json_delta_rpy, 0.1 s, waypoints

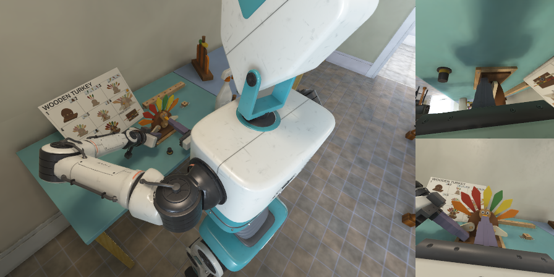R 516 -47 109, 99 15 1, 15 -99 0, 0. L 541 18 33, 32 -68 -66, 91 41 2, 0. Base. Camera -101 334 820, 45 -48 -75, -66 -74 7

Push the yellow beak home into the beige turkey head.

{"right": {"position": {"x": 3.3, "y": -0.1, "z": -0.8}, "rotation": {"roll": 0.0, "pitch": -0.1, "yaw": 0.0}}, "left": {"position": {"x": -10.7, "y": 4.7, "z": -31.9}, "rotation": {"roll": 2.5, "pitch": 2.8, "yaw": -0.5}}}
